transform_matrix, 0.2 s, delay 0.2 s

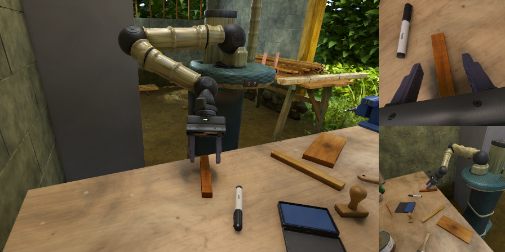R 456 -205 64, 69 -16 -71, -22 -98 2, 60. Camera 962 -358 386, -90 19 -39, 20 98 1
matrix: 0.696 -0.216 0.685 0.456 -0.143 -0.976 -0.163 -0.205 0.704 0.015 -0.710 0.064; gripper: 0.060

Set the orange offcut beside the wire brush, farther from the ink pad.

matrix: 0.696 -0.218 0.685 0.476 -0.144 -0.976 -0.164 -0.207 0.704 0.015 -0.710 0.030
